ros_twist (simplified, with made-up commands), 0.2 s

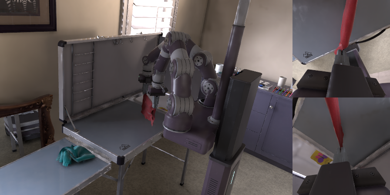R 514 -197 957, -1 0 -100, 62 78 0, 2. L 337 -55 960, 0 0 -100, -62 -79 0, 2. Base. Camera -389 1166 1580, 51 -78 -37, -81 -58 11

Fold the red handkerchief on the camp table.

right_twist: {linear: {x: -0.017, y: -0.038, z: -0.015}, angular: {x: 0.00, y: 0.01, z: 0.13}}
right_gripper: {position: 0.003}
left_twist: {linear: {x: -0.039, y: -0.071, z: -0.019}, angular: {x: 0.00, y: 0.00, z: 0.13}}
left_gripper: {position: 0.004}
cmd_vel: {linear: {x: 0.000, y: 0.000}, angular: {z: 0.00}}
